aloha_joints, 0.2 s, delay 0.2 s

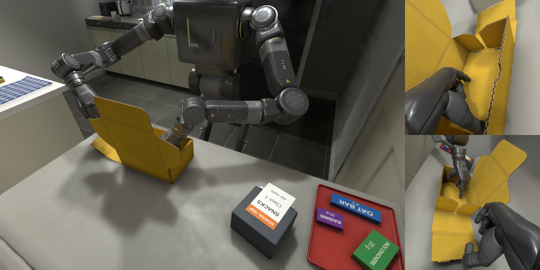R joints 47 51 -42 91 99 -70 -42, 471 -215 115, -4 19 -98, 38 91 16, 27, tips 16 18 106, 16 76 107, 6 44 74, -10 40 66, -22 39 59. L joints 47 33 -64 101 48 -58 12, 462 52 13, 1 -1 -100, -68 74 -1, 72, tips 15 13 123, 15 -103 124, 6 -43 74, -10 -40 66, -21 -39 60. Torso joints 347. Base. Camera 860 433 537, -68 -39 -62, -48 88 -3
[0.823, 0.579, -1.111, 1.758, 0.838, -1.017, 0.203, 0.74, 0.015, 0.013, 0.123, 0.015, -0.103, 0.124, 0.006, -0.043, 0.074, -0.010, -0.040, 0.066, -0.021, -0.039, 0.060, 0.817, 0.888, -0.729, 1.595, 1.724, -1.218, -0.729, 0.29, 0.016, 0.018, 0.106, 0.016, 0.076, 0.107, 0.006, 0.044, 0.074, -0.010, 0.040, 0.066, -0.022, 0.039, 0.059, 0.347, 0.000, 0.000, 0.000]

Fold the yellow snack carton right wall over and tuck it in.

[0.809, 0.577, -1.121, 1.741, 0.832, -1.003, 0.196, 0.59, 0.017, -0.002, 0.127, 0.017, -0.091, 0.127, 0.006, -0.043, 0.074, -0.010, -0.040, 0.066, -0.022, -0.039, 0.059, 0.873, 0.818, -0.739, 1.403, 1.794, -1.413, -1.117, 0.29, 0.016, 0.018, 0.106, 0.016, 0.076, 0.107, 0.006, 0.044, 0.075, -0.009, 0.040, 0.066, -0.021, 0.039, 0.060, 0.347, 0.000, 0.000, 0.001]
